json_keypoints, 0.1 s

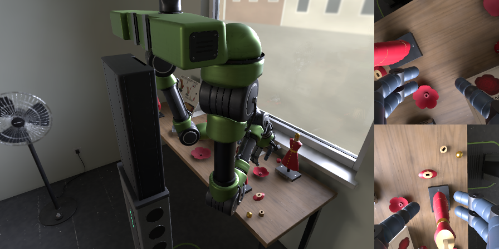R 440 -56 1061, -3 0 -100, -100 -2 3, 48, tips 0 -33 145, 12 32 146, -12 32 146. L 509 164 990, -16 -2 -99, 46 88 -9, 51, tips 0 35 146, 12 -33 146, -12 -33 146. Base. Camera -261 -643 1737, 41 77 -49, 88 -48 -2
{"right": {"points": [443.4, -56.5, 1181.1, 473.9, -55.3, 1060.2, 406.3, -56.7, 1062.0], "thumb": [0.0, -32.5, 145.5], "index": [11.5, 32.1, 146.3], "middle": [-11.5, 32.5, 146.1]}, "left": {"points": [528.1, 166.2, 1108.0, 524.9, 195.2, 986.4, 492.3, 132.9, 992.9], "thumb": [0.0, 34.7, 145.8], "index": [11.5, -32.7, 146.1], "middle": [-11.5, -33.3, 146.4]}, "base": [0.0, 0.0, 0.000]}

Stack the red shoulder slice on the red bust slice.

{"right": {"points": [451.3, -122.3, 1155.3, 479.4, -120.0, 1034.7, 418.5, -114.4, 1036.2], "thumb": [0.0, -30.0, 145.5], "index": [11.5, 28.1, 146.3], "middle": [-11.5, 29.2, 146.1]}, "left": {"points": [550.5, 105.1, 1086.5, 530.8, 141.5, 968.4, 504.4, 76.1, 973.9], "thumb": [0.0, 34.6, 145.9], "index": [11.5, -32.8, 146.2], "middle": [-11.5, -34.0, 146.4]}}
